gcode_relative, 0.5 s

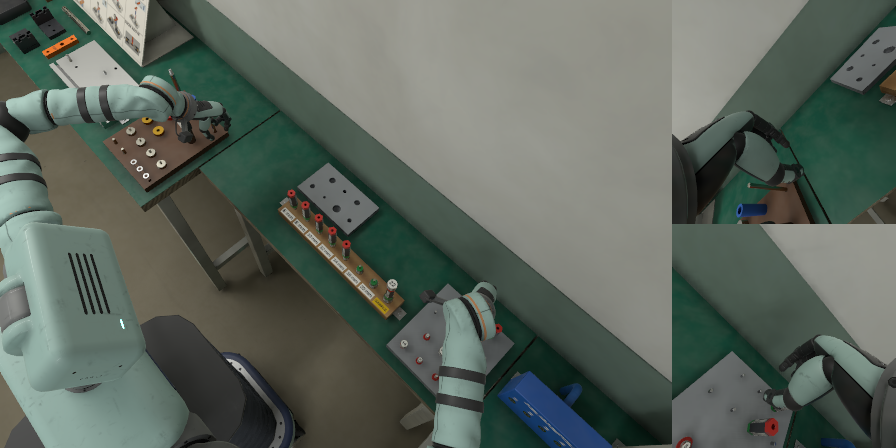R 634 -312 925, 0 1 -100, 100 0 0, 19, tips 13 17 104, 13 61 105, 5 36 62. L 520 377 952, 0 0 -100, -100 1 0, 17, tips 13 -19 104, 13 -60 106, 5 -37 62. Base. Camera 245 -327 1836, 31 33 -89, 72 -69 0

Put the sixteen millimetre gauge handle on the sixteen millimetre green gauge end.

T1 G91 G1 X19.6 Y-64.3 Z-23.1 A0.0 B0.0 C0.0 S19.4
T2 G91 G1 X0.0 Y-0.3 Z0.1 A0.0 B0.0 C0.0 S17.3
